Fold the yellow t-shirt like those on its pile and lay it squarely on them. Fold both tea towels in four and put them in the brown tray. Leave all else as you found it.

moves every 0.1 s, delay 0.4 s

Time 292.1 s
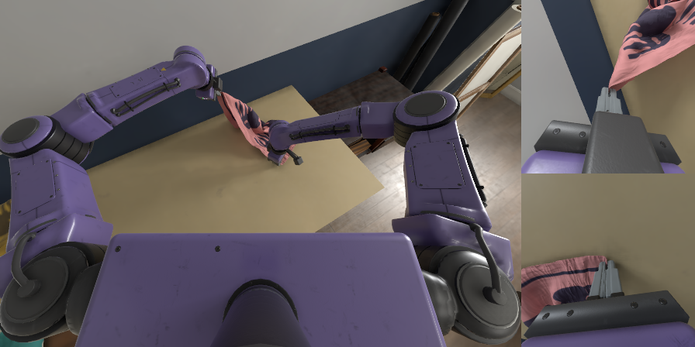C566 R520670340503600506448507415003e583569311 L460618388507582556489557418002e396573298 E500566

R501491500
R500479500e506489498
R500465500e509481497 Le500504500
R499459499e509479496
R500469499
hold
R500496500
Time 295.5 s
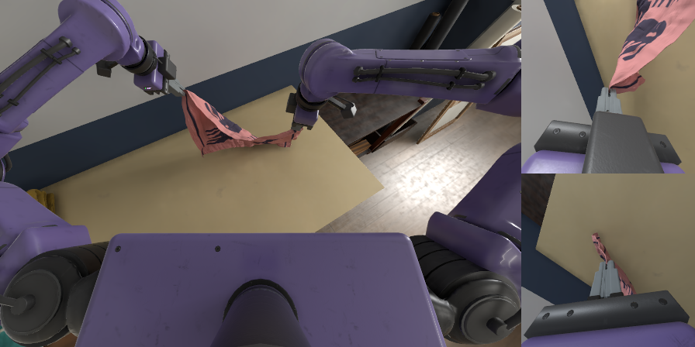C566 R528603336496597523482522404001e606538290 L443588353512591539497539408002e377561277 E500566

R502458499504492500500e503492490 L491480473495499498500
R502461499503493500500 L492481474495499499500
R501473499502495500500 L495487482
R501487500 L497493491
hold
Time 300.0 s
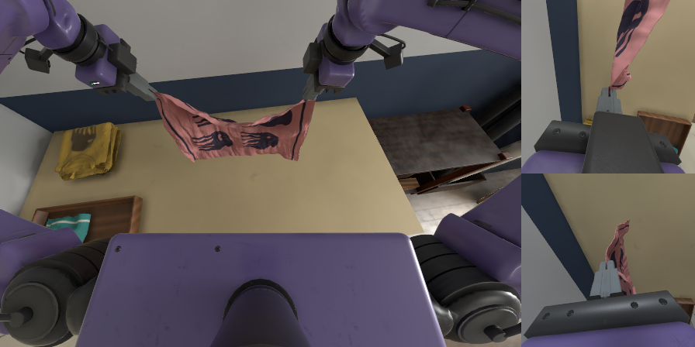C566 R529575335490595529501529404001e610533283 L436575334515594529501529404002e373557266 E500566

L502500501 B498500515
R503500501 L503500502
hold
hold
hold
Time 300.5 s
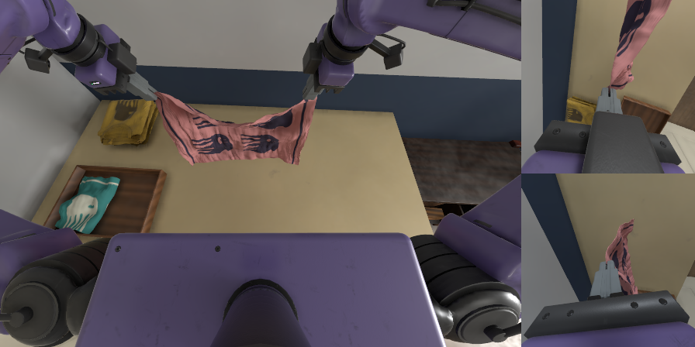C566 R529575335490595529501529404001e610533283 L436575335515594529501530404002e373557266 E500566

hold
hold
hold
hold
hold
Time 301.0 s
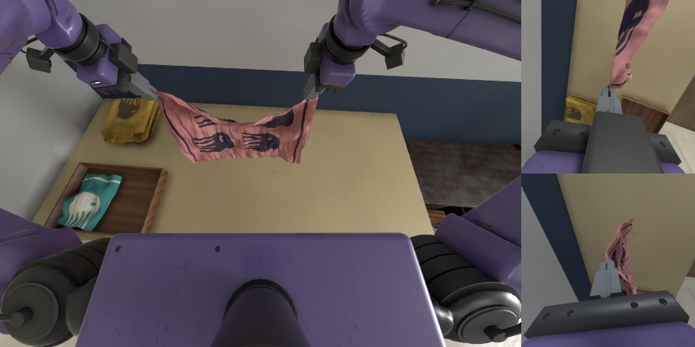C566 R530575335489595529501529404001e610533282 L437575335515595529501529404002e373557266 E500566

hold
hold
R497502513502501500500 L496502515502500500500
R494505526504501500500 L492505530504501500500
R491507537505502500500 L488507543506502500500
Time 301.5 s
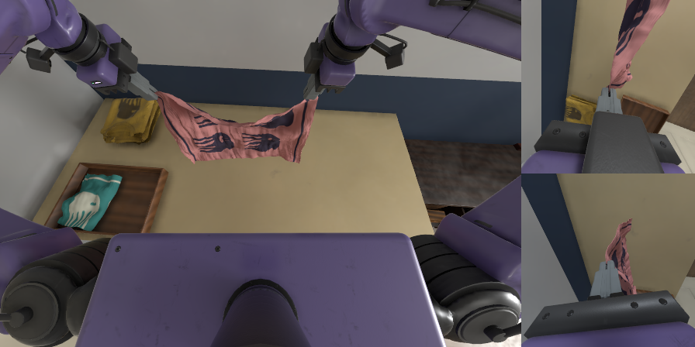C566 R530575335489595529501529404001e610533282 L437575335515595529501529404002e373557266 E500566

R490508540506502500500 L486508546506502499500
R490508539506502500500e485505518 L486508546507502499500
R491507538507502500500e485507518 L487507545507501500500
R491507537507502500500e484507518 L487507544507501500500
R491507538507502500500e483506517 L488507545507501500500
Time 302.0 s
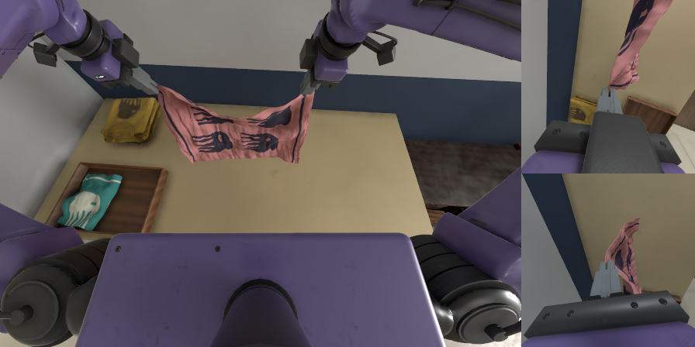C566 R528576342490594532500532405001e607533286 L434576343515594532500532405002e373558269 E500566

R491507539507502500500e482506516 L487507545507502500500
R491507539507502500500e482507516 L487507546507502500500
R491507539507502500500 L487507545507502500500
R491507539507502500500 L487506545507501500500
R491507539507502500500 L487507545507501500500e512508518
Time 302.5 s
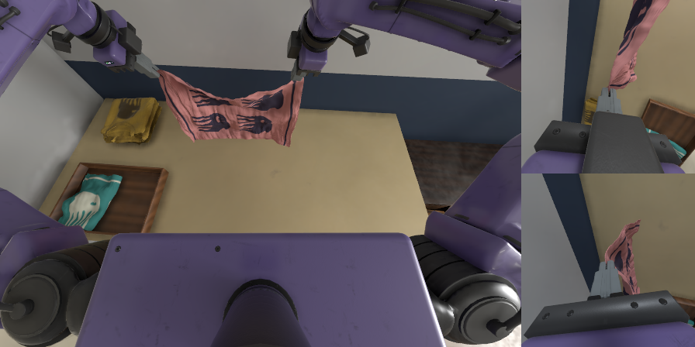C566 R523580360492591542497541409001e599536294 L428580364517590540497541409002e377560276 E500566

R491507537506502500500 L488507544507501500500e513509518
R494510532506501499500 L492511536507501499500
R497514525505500499500 L496514528506501500500
R500516520505500500500 L499516520506500500500
R502517515505500500500 L501517516505500500500
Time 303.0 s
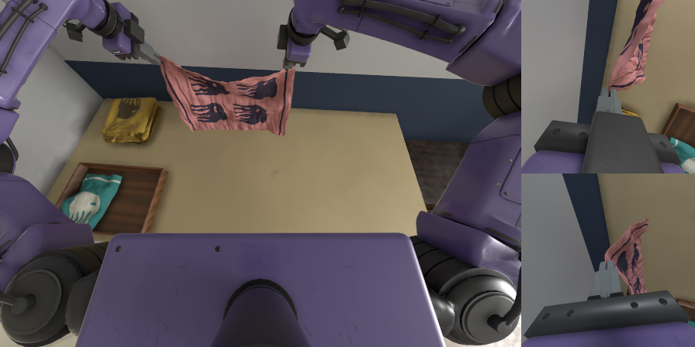C566 R520582375493587549494549413001e592538300 L423582381518587547495548413002e381561283 E500566

R502520506504500500500e504512504 L501519506
R500524496503500500500 L500523496503500499500
R499526488502500500500 L499526488
R499526484502500500500 L498527484502500499500
R498525478 L498525479e485511481
